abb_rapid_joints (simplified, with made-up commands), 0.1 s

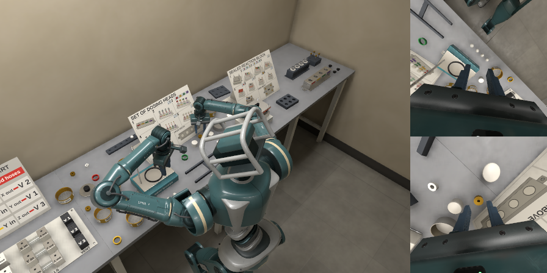R joints 89 28 -93 61 91 -86 -118, 594 -207 879, 0 0 -100, 47 88 0, 37. L joints 139 51 -105 125 -52 92 108, 304 179 1091, 0 -1 -100, -60 80 -1, 37. Torso joints 342. Base. Camera -445 514 2094, 57 -42 -71, -59 -81 0
T_ROB_R: MoveAbsJ [88.5,27.9,-93.4,61.4,90.9,-85.6,-118.4], v10, fine, tool0;
T_ROB_R: g_MoveTo 36.7;
T_ROB_L: MoveAbsJ [139.3,51.1,-105.3,125.4,-51.9,92.3,107.8], v10, fine, tool0;
T_ROB_L: g_MoveTo 37.3;
Set_torso [342.1];
Set_base [0.0,0.0,0.0];

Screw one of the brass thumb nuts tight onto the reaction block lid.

T_ROB_R: MoveAbsJ [87.3,27.7,-93.4,61.0,90.3,-84.6,-121.4], v50, fine, tool0;
Set_base [0.0,-0.2,0.0];
